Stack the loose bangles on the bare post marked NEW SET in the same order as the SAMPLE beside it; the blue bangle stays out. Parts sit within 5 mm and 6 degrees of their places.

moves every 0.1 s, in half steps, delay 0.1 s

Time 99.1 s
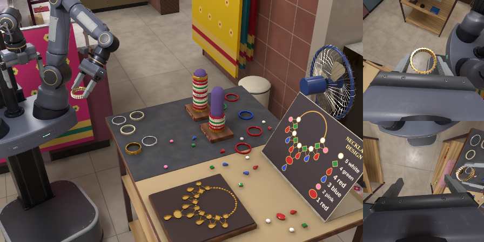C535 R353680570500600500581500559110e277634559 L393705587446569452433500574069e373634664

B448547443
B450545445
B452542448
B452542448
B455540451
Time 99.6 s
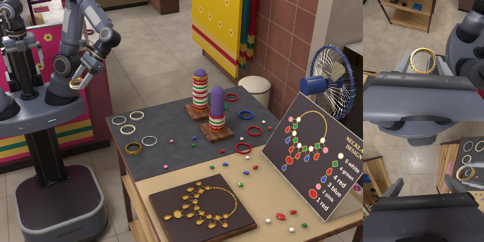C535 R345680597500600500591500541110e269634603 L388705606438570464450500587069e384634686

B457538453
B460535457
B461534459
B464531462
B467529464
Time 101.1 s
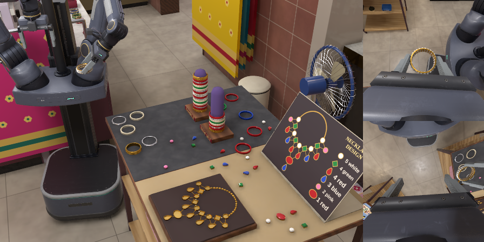C535 R345680644500600500600500509110e275634677 L388705638429569487481500598069e412634716

B499507500
B498516500
B497526500
B496537500
B495546500
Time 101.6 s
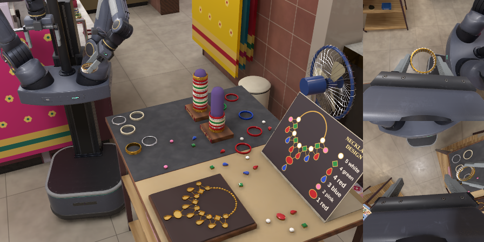C535 R352680645500600500600500508110e282634680 L395705639430570487481500598069e419634717

B494554500
B494559500
B494564499
B493565499
B492568500
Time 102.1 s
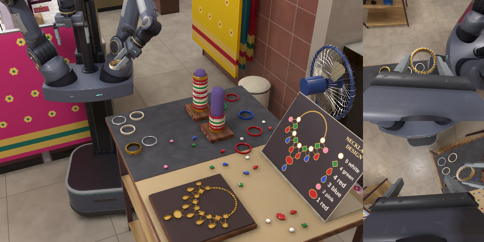C535 R383680651500600500600500508110e311634685 L426705645429569487482500598069e448634723

B493567500
B494561500
B494558500
B494551500
B495543500
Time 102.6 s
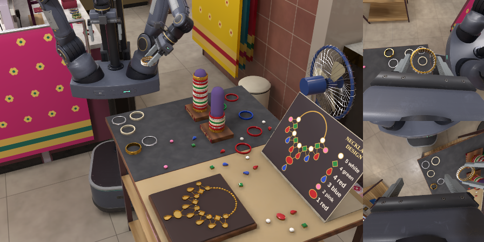C535 R417680658500600500600500508110e345634692 L460705651429569487482500598069e482634729

B496535500
B498525500
B499513500
hold
hold
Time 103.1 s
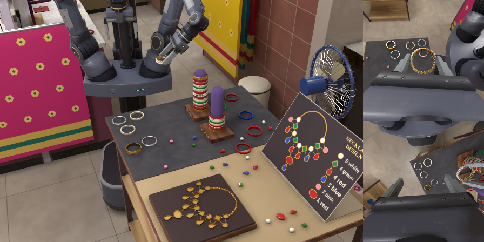C535 R431681660500600500600500508110e361634695 L474705654429569487482500598069e498634732

hold
hold
L521500487500498500500
L541502470500496500500
L565504453500492500500
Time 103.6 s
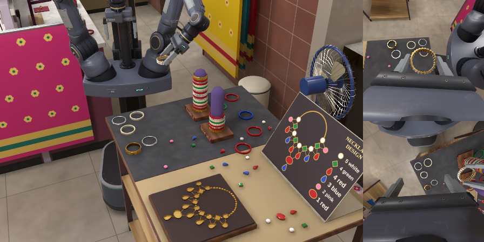C535 R430680660500600500600500508110e361634695 L476705652430570486481500598069e499634731

L578504442500488500500
L589506435500482500500
L589506435498478501500
R497498503 L590504434497474499500
L590502434499472498500
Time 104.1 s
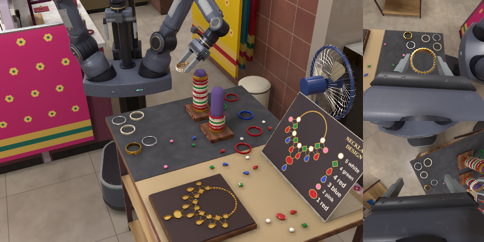C535 R430680660500600500600500508110e361634695 L499707635432569476467499594069e511639719

L592504432499474498500
L590506432500478500500
L583508438500482500500
L574510443497486499500
L560512456497490499500
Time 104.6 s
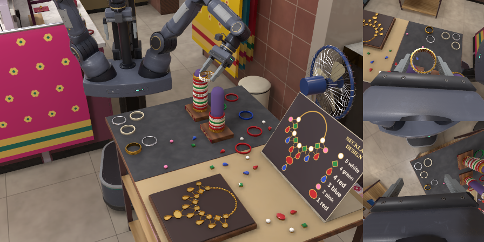C535 R430680660500600500600500508110e361634695 L523709617438570463448499586069e522648707

L537510472
L519506486
L503500497500498500500
hold
L496496501
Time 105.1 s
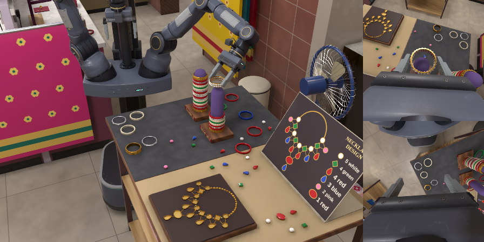C535 R430680660500600500600500508110e361634695 L531711611440569461445500583069e526655700

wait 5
L497496503
hold
L497496503
hold
hold
L501516502
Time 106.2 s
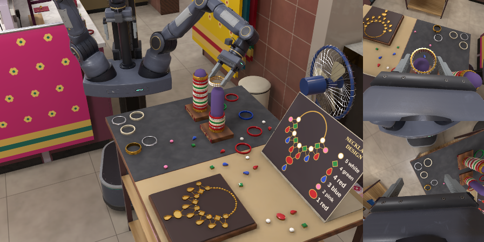C535 R430680660500600500600500508110e361634695 L531711611440569461445500583069e526654700

L502534499
L502544499e515518495
L501546502e516516497
L499546503
L497550503
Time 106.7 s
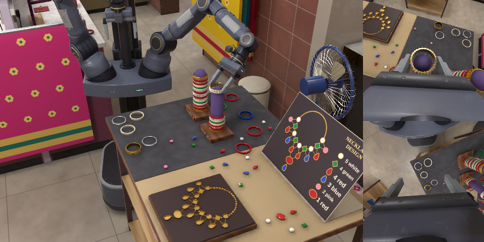C535 R430680660500600500600500508110e361634695 L532720611440569461445500583069e529657699

R496500501 L499564503
L499578503
L498580501
L498574501
L499558503
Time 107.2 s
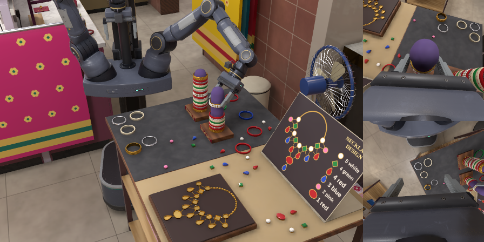C535 R430680660500600500600500508110e361634695 L531739611440569461445500584069e533663696

L499538503499500498518
L497518503
hold
hold
hold
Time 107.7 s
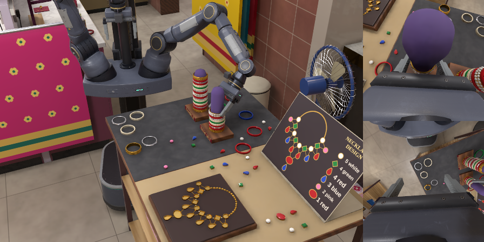C535 R430680660500600500600500508110e361634695 L531748611440570461445500584071e535667694

hold
L498498501
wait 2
L512480513
L532462523
L553450529500496500500
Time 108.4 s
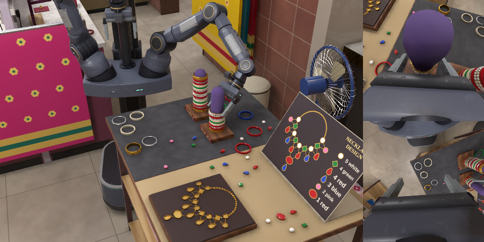C535 R430680660500600500600500508110e361634695 L532747612440570461445500584087e535667695

L568456525500492500500
L584486501500486500500
L590522472500476500500
L574544450500468500500
L557548434500464500500
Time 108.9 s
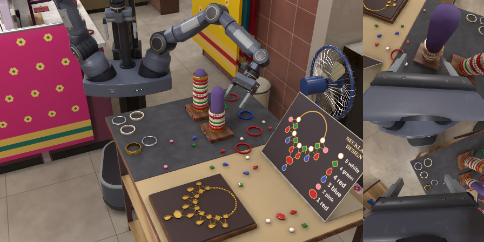C535 R430680660500600500600500508110e361634695 L552742613445570454436500577087e538671696

L536548420498462501500
L519548414497462499500
L503550415499466498500e498540459
L490550421500474500500
L486546442499482498500
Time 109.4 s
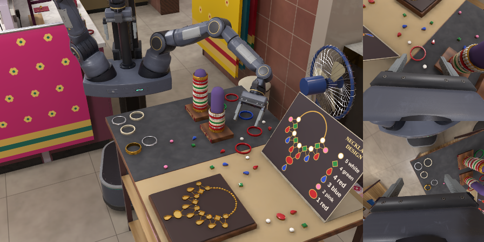C535 R430680660500600500600500508110e361634695 L562755593462570439415500553087e540683685

L487536466499490498500
L491520486
hold
hold
hold
